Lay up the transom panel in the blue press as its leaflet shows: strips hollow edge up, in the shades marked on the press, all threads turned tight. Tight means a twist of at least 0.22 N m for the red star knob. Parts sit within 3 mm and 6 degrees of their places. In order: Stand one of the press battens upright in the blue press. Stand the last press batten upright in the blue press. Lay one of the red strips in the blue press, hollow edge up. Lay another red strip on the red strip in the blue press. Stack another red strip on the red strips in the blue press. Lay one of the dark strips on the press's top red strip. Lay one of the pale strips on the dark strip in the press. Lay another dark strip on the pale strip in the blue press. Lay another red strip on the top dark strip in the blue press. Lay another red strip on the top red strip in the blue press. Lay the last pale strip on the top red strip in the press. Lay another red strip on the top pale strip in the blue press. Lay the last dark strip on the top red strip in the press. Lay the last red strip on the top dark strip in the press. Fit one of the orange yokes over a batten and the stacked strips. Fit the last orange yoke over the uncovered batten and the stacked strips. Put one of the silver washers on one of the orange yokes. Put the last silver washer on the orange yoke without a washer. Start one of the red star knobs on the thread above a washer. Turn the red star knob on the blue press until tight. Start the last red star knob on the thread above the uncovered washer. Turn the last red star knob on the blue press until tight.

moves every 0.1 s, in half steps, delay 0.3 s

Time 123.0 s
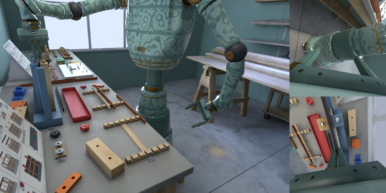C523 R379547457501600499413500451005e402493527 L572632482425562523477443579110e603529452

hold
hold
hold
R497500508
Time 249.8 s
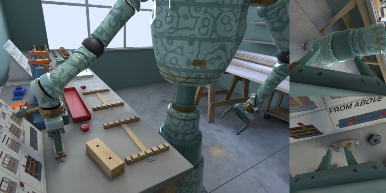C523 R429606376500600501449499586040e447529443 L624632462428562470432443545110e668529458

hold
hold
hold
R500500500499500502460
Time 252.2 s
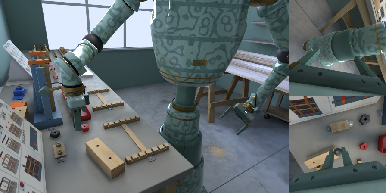C523 R445590385499600500449499586025e444527457 L624632462428562470432443545110e668529458

B499499489
B498497477
B496496464
B495495453
B495493443
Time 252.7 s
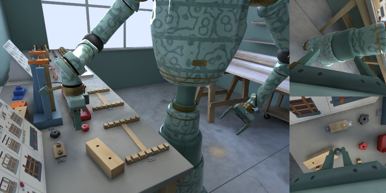C523 R444590386499600500450499587025e443527458 L624632461427562471432443546110e668529457

B494492434
B493492428
B492492424
B492491421
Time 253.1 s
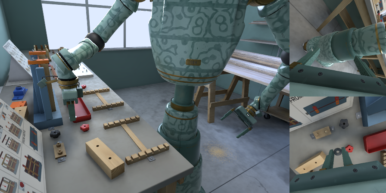C523 R433590404499600500462499593025e442527475 L622632454424562480439443555110e664529444

B492491421
B492492423
B493492427
B494492433
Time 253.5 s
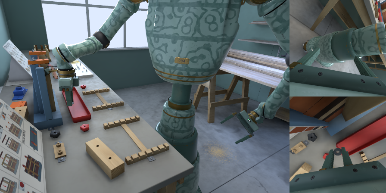C523 R419590436499600500483499599025e444527503 L615632444422562497452443567110e654529424

B494493441
B495495451
B496496462
B498497475
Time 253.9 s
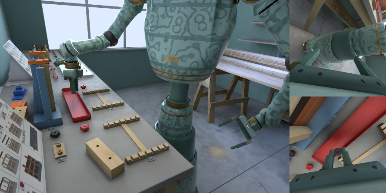C523 R414590469499600500505500600025e452527530 L606632435423562514468443576110e641529407

B499498487
hold
hold
hold
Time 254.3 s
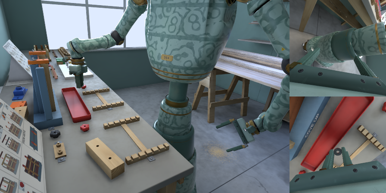C523 R414590487499600501516500599025e459527543 L601632431425562523477443579110e632529400

R497492500500498500500
R490482500499494502500
R474458497497488500500
R461434498494480501500
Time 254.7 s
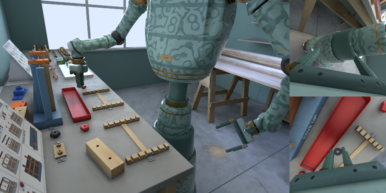C523 R414590488499600501517499599025e460527544 L600632431425562524477443579110e631529399

R451416497494474501500
R448408498496472502500e455458503
R444406497496472502500
R446408498494472501500
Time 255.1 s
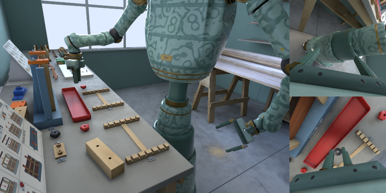C523 R409582488498600499508502600025e455523545 L600632431425562524477443579110e631529399

R444406500496470499500
R445408502498472499500e453448486
R442408506505472497500e450446476
R441412510509472495500e446442465
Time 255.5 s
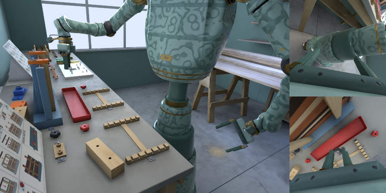C523 R397563487498600495487505599025e445513545 L600632431425562524477443579110e631529399

R439414513512472491500e449444455
R438420515512474491500e453452443
R432442503510480497500e462470432
R425468489505484504500e468482424
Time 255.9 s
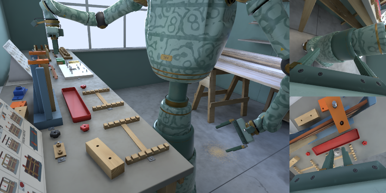C523 R385543488502600497467503594025e434502541 L600632431425562524477443579110e631529399

R421500474498490509500
R426526468493496512500
R445540472496500512500
R467538484498502509500
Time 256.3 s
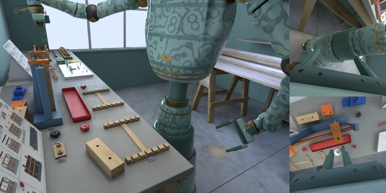C523 R371531490506600504453499588025e426494527 L600632431425562524477443579110e631529399

R486526492
R495516496499500504500
hold
R500504500
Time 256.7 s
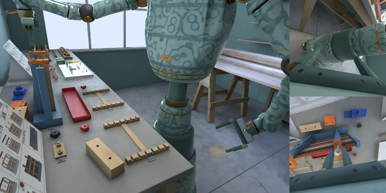C523 R359537485500600501451500587025e424495513 L600632431425562524477443579110e632529399

hold
hold
hold
hold
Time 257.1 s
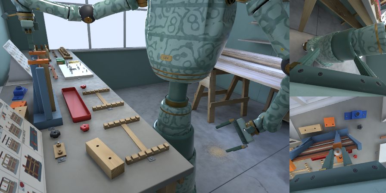C523 R358539484498600500451499587025e424496513 L600632431425562524477443579110e632529399

hold
R502498501
hold
R500498503
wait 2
R500500500
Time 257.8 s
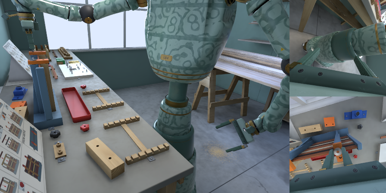C523 R359539484498600500451499587025e424496513 L600632431425562524477443579110e632529399

R500502500498500499500
hold
R500504503
R500508503501500498500
R502510501
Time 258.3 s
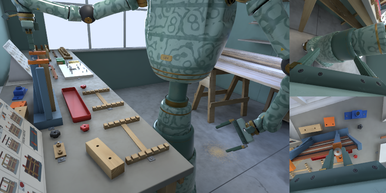C523 R358539484499600500451500587025e424496513 L600632431425562524477443579110e632529399

R501510498
R500510500
R500500500
R500498503
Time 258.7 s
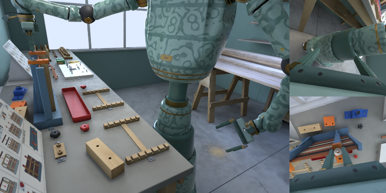C523 R358541485500600500451500587025e424496513 L600632431425562524477443579110e632529399

hold
hold
hold
hold
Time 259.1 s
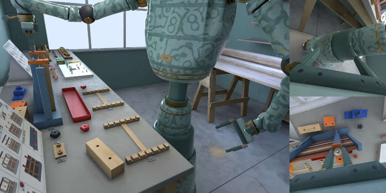C523 R358541485500600500451500587025e424496513 L600632431425562524477443579110e632529399

hold
R500502500
R500504500
hold
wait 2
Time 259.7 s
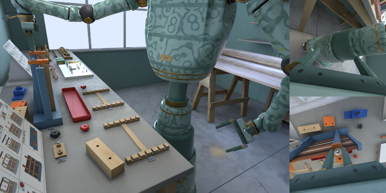C523 R358541485500600500451500587025e424496513 L600632431425562524477443579110e632529399

R500506500
hold
R500504500
R499504502
R502504501
hold
R503504500
R504504498
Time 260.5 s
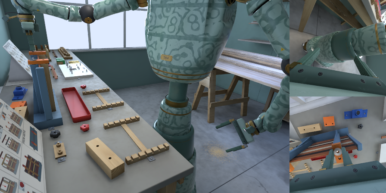C523 R358541485500600500451500587025e424496513 L601632431425562524477443579110e632529399

R502504497
R500504497
R497504498
hold
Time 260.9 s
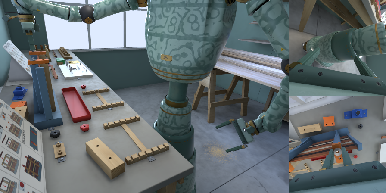C523 R359541485499600500451500587025e425497513 L600632431425562524477443579110e632529399

R496504499
hold
R502500501
R502502501
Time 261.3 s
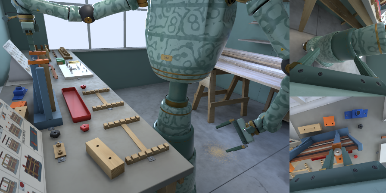C523 R358541484500600500451500587025e424496512 L601632431425562524477443579110e632529399

R500504500
R500504500
R500504500
R502504501
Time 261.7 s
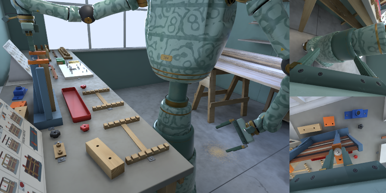C523 R358542484500600500451500587025e424496512 L601632431425562524477443579110e632529399

R502504501
R500504500
R500504500
hold
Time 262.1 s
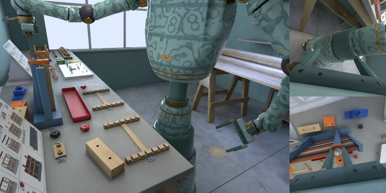C523 R358543484500600500451500587025e425497512 L600632431425562524477443579110e632529399

R500504500498500499500
R500506500
hold
hold
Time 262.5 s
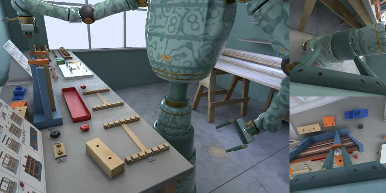C523 R358543484500600500451500587025e425497512 L601632431425562524477443579110e632529399

hold
hold
hold
R500500500
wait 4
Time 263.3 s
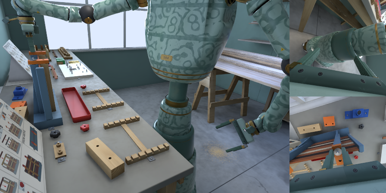C523 R358543484500600500451500587025e425497512 L601632431425562524477443579110e632529399

R500500500500500500513
hold
hold
hold
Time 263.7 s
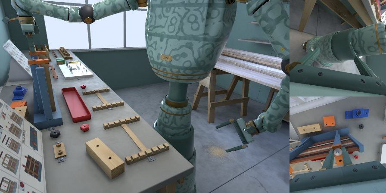C523 R358543484500600499451501587025e425497512 L600632431425562524477443579110e632529399

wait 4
R500500500
hold
hold
R500494500
R500486500
R502470501500498500500
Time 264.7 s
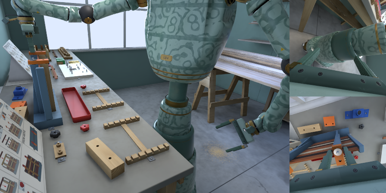C523 R358543484500600499451501587038e425497512 L600632431425562524477443579110e632529399

R508458503498496499523
R524466519496484499500
R543484533491470498500
R560506547490458497500
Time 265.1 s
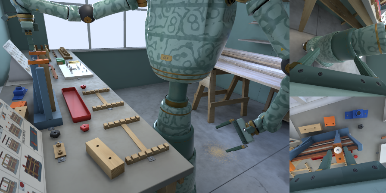C523 R358539484500600499450501587038e424496512 L600632431425562524477443579110e632529399

R570526557488450496500
R566546562492448497500
R555562563496454499500e550534572
R545576563500458503500e555550550
